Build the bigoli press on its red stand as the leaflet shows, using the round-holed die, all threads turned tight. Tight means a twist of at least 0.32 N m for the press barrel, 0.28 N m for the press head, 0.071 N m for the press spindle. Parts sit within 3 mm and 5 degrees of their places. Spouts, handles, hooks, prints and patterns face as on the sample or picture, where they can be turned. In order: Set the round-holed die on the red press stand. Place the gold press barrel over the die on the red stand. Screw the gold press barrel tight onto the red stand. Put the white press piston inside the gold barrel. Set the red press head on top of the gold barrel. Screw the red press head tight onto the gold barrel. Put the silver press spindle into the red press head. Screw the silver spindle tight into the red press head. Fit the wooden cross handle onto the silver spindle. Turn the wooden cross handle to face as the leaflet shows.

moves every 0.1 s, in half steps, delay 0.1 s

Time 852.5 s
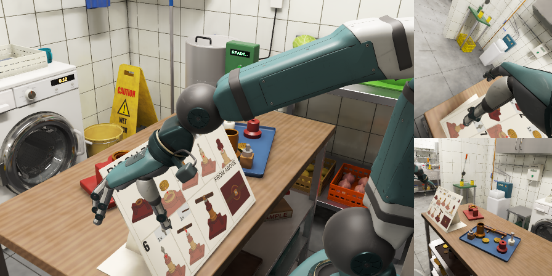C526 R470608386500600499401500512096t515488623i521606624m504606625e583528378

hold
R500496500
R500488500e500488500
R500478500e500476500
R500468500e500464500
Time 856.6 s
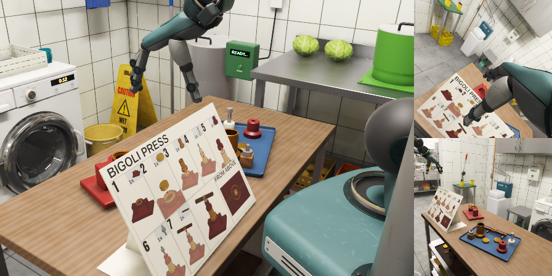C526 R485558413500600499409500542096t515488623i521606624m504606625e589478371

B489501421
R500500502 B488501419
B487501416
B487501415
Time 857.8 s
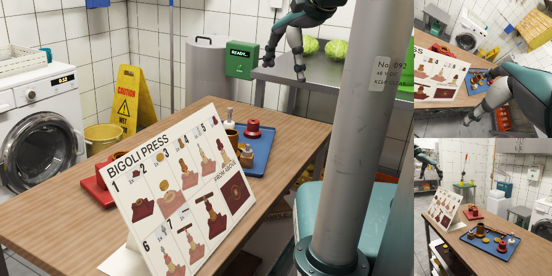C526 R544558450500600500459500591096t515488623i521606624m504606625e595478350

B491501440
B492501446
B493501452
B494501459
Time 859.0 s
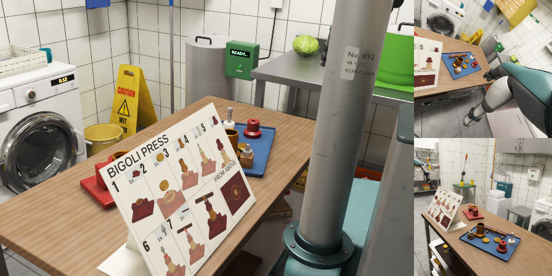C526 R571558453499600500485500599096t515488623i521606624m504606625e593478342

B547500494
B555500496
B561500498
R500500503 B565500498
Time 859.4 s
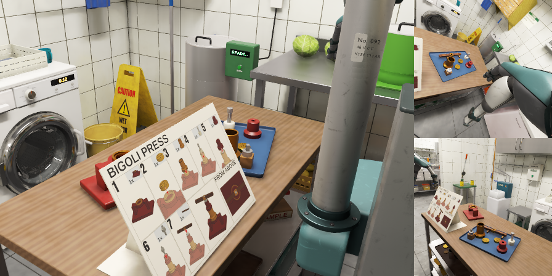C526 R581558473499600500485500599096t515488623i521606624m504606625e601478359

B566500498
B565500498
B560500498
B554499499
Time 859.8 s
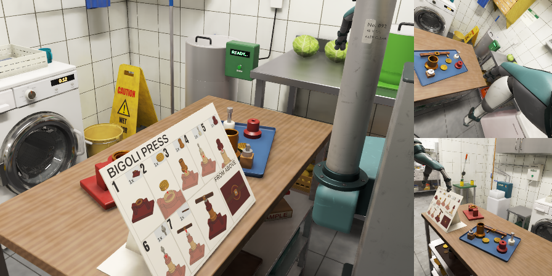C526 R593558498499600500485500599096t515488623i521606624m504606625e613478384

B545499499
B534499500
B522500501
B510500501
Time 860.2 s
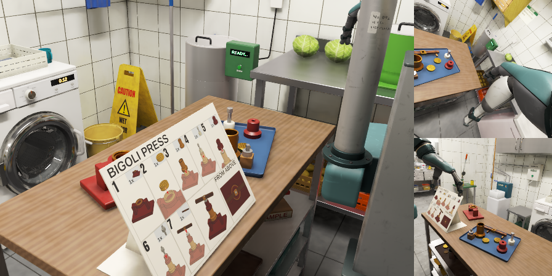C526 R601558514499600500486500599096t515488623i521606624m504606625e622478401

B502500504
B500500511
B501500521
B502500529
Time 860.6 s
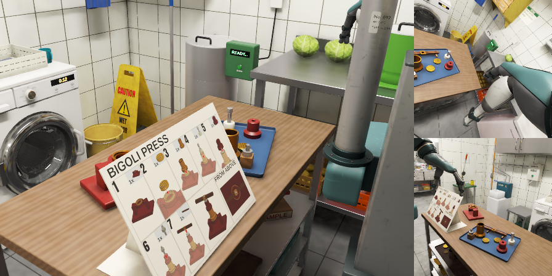C526 R600558514499600500484500599096t515488623i521606624m504606625e623478404

B503500535
R498500499 B503500541
B504500548
B504500555
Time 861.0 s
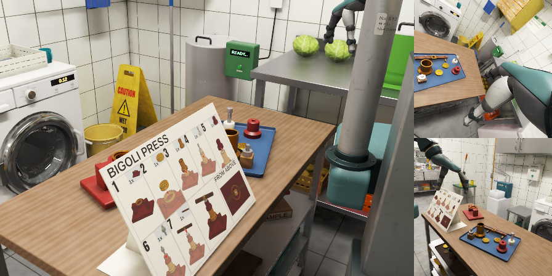C526 R589558514499600500473500596096t515488623i521606624m504606625e624478406

B505500561
B505500567
R499498499 B506500571
B506500575
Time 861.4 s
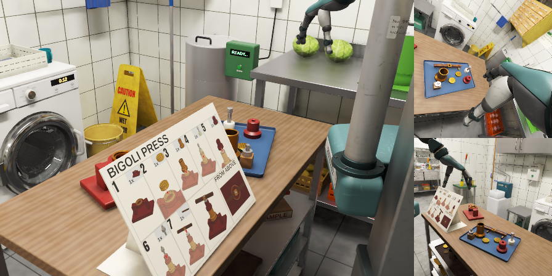C526 R570558509499600500456500590096t515488623i521606624m504606625e624478409

B506500579
B506500582
B507500583
B507500585
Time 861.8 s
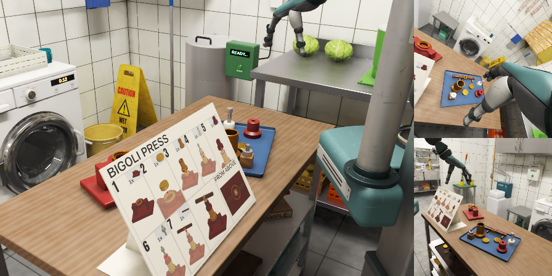C526 R549558499499600500436500577096t515488623i521606624m504606625e625478414

B507500587
B507500586
R499500498 B507500585
B506500583
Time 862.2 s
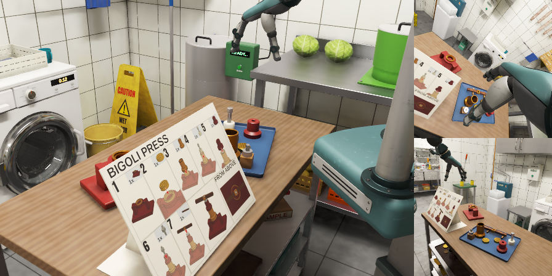C526 R529558482500600499419500559096t515488623i521606624m504606625e623478420

B506500581
B506500578
B506500574
B506500569
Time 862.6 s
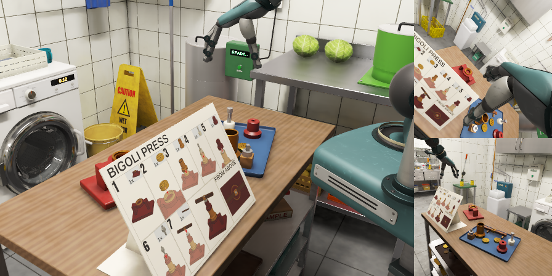C526 R514558463500600499408500538096t515488623i521606624m504606625e621478424

R500500500 B506500564
B505500559
B504500552
B504500545
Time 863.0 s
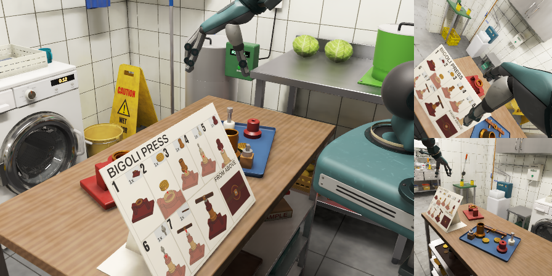C526 R506558446500600499402500521096t515488623i521606624m504606625e618478427

B503500538
R499500502 B503500530
B502500522
B501500515
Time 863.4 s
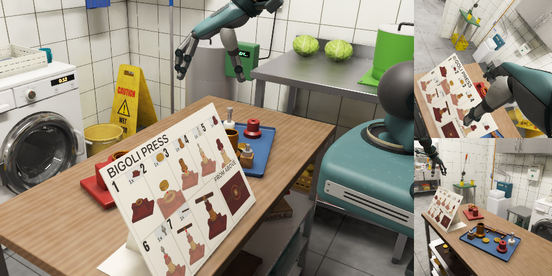C526 R503558435500600499401500510096t515488623i521606624m504606625e616478429

R501500503
hold
hold
hold
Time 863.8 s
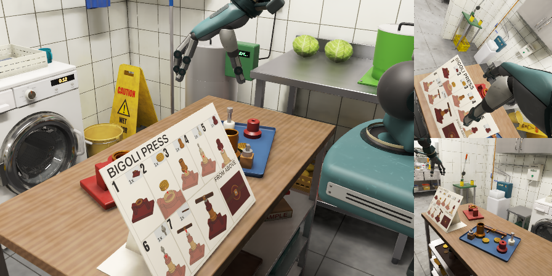C526 R503558433500600499400500508096t515488623i521606624m504606625e616478429

hold
hold
R490504520500506500500
R484510541500512500500
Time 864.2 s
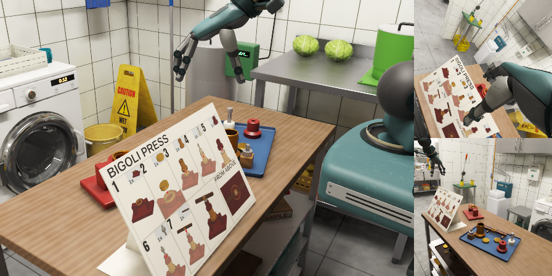C526 R503558434500600499400500509096t515488623i521606624m504606625e616478429

R486524568500518500500
R498536587502524501500
R511546597500526500500
R521550601500528500500t500505501i500495501m500494500
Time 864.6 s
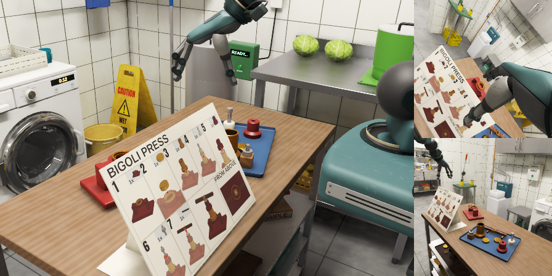C526 R501564448500600499403500523096t515488623i521606624m504606625e610477428

R524554602502528501500t500512501i500488501m500488500
R529558602502528501500i500486501m500488500
R531558600502528501500t500513500i500489500m500488500
R534560599503526499500t500512500i500489500m500488500
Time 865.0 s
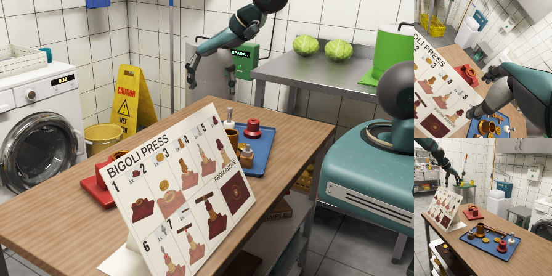C526 R506575468500600499409500542079t515499624i521592626m504594625e603476429

R535560597501526498500t500505500i500498500m500499500
R537562596500526500500t501518499i500489499m500494499
R538564594502526501500t500505500i500498500m500498500
R538564594502524501500t501520498i500487499m500491499
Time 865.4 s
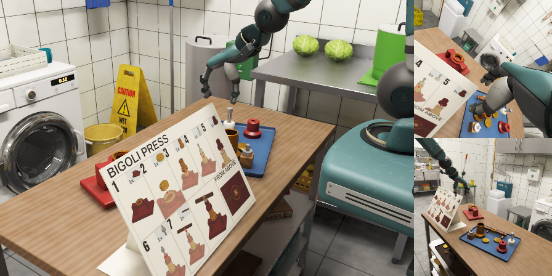C526 R512588487500600499419500559055t516514624i521582625m504586625e593477434

R539564593503524499500t499495500i500501500m500497500
R539566593503522499500
R539568591503522499500
R540568589502522501500t500496500
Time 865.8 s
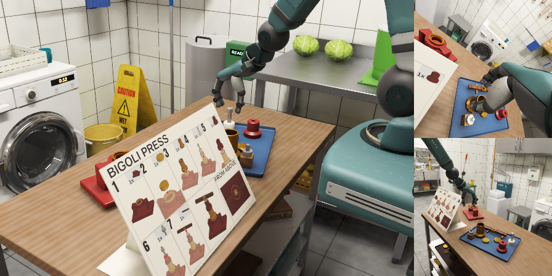C526 R519602505500600499430500571053t515514624i521581625m504582625e582480447

R541568587502520501500
R540570584502520501500
R541574583500518500500
R539578580501516498500
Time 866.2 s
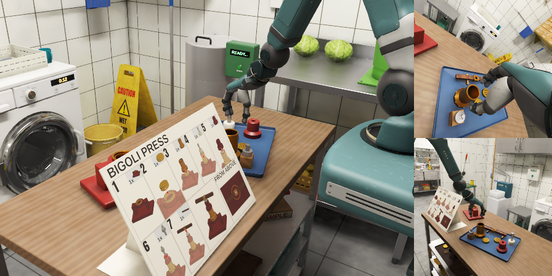C526 R526616523500600500441500581055t515512624i521582625m504582625e574487463

R537580575503516499500
R535582570502514501500
R529580557502512501500
R522572543502508501500
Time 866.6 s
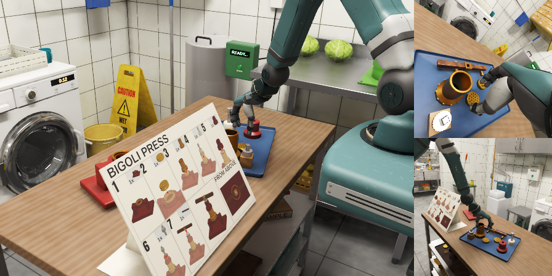C526 R533633538500600499450501587055t515512624i521582625m504582625e570499480

R516556526
R508538512500502500500
R505520504
hold
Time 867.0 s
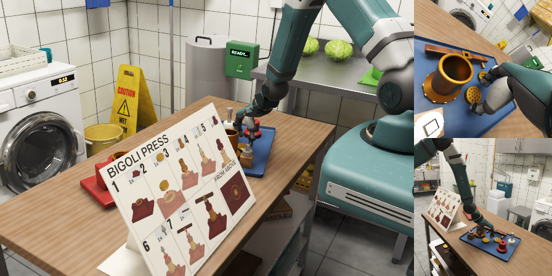C526 R536644542500600500453501588055t515512624i521582625m504582625e568509490

hold
hold
hold
R497514501
R497526503t500506500i500495500m500495500
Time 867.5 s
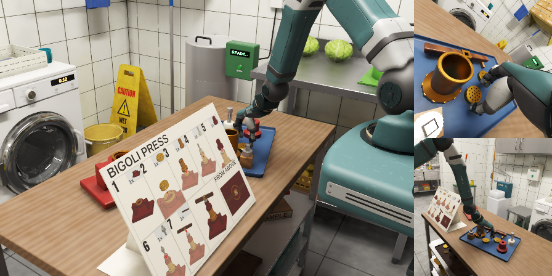C526 R536644542500600500453500588055t515512624i521582625m504582625e568510490

R497530503
R500524500i500495500
R500512500t500504500i500495500m500496500
Rt500504500i500495500m500496500
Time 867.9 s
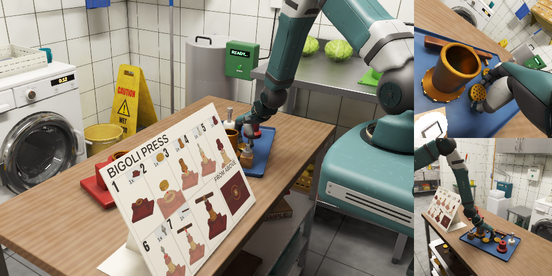C526 R535650543500600500453500588045t515517624i521577625m504577625e566514493

Rt500499500i500499500m500496500
R500500500i500501500m500496500
Rm500496500
Rt501504500i500498500m500501500
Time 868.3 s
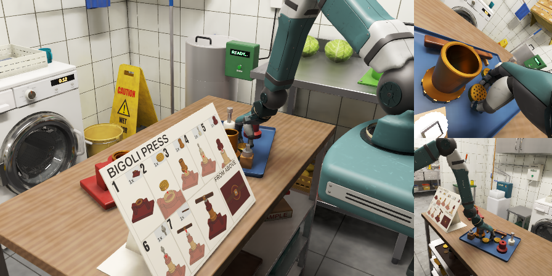C526 R535650543500600500453500588043t515516624i521576625m504573625e566514493

Rt501512499i500492499m500499500
Rt501520497i500488498m500496499
R500498500t501520496i499488497m500494498
R500480500t501520496i499486497m500492498
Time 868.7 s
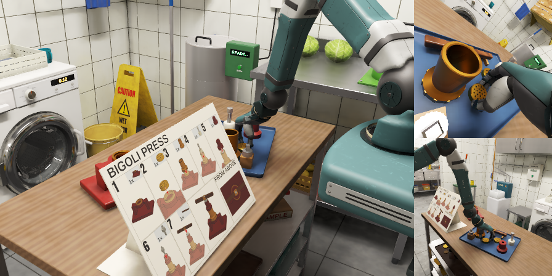C526 R535650543500600500453500588039t515519624i521574625m504573625e566514493

R500456500
R500430500
R500412500
R498400499
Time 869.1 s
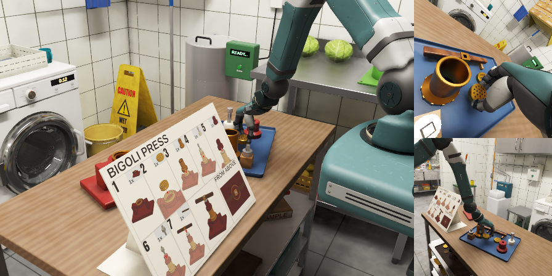C526 R535640543500600500453500588039t515519625i521574625m504572625e568508489

R493394495500498500500
R477396487500494500500
R459406473500490500500
R438426461500484500500
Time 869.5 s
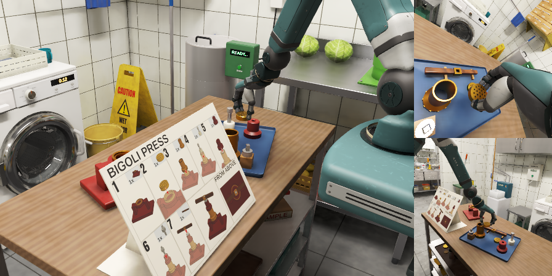C526 R532618541500600500451500587039t515519625i521573625m504572625e574494476

R424444453500480500500
R414462447500478500500
R409474443498478499500
R406486439498476499500
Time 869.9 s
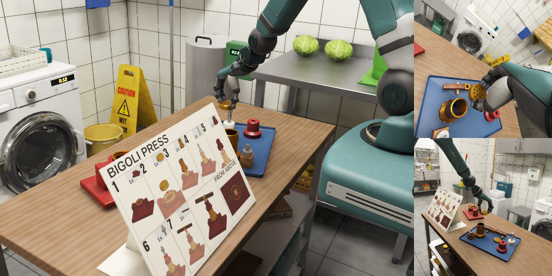C526 R517607531500600500439500579039t515519625i521573625m504572625e573488465

R404496439500476500500
R404504439499478502500
R404508439499478502500
R405512437499478502500
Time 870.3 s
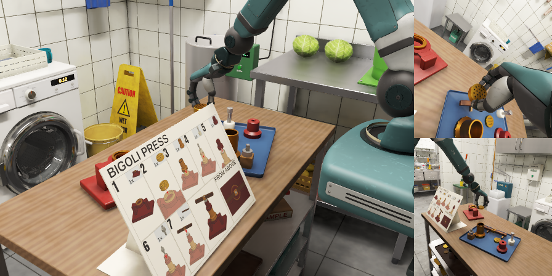C526 R497607519500600500426500568039t515519625i521573625m504572625e566489462

R406514439500478500500
R408518440500480500500
R408522440499480502500
R408524438499482502500
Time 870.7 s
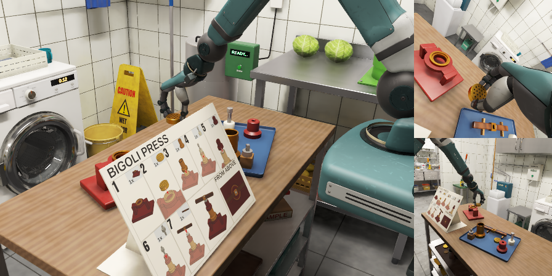C526 R478610507501600500417501555039t515519625i521573625m504572625e556494460

R408526438499482502500
R409528441499482502500
R413530442499484502500
R424530448499486502500
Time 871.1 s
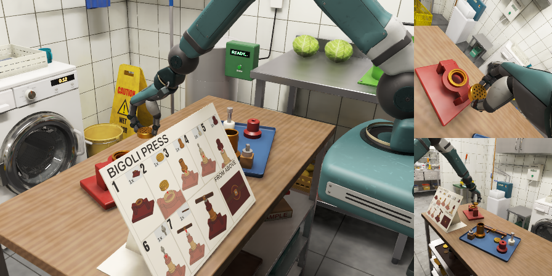C526 R459616494501600500410501544039t515519625i521573625m504572625e545502458

R437528458499488502500
R457522472
R475518482499496502500
hold
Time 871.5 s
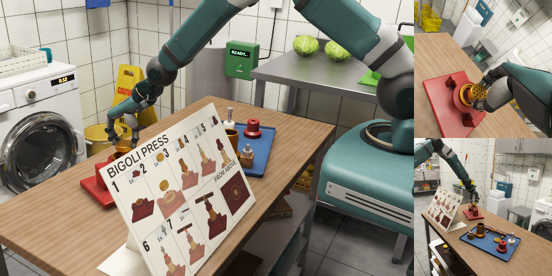C526 R447622487500600500407501538039t515519625i521573625m504572625e536510456

R497502497
hold
hold
hold
hold
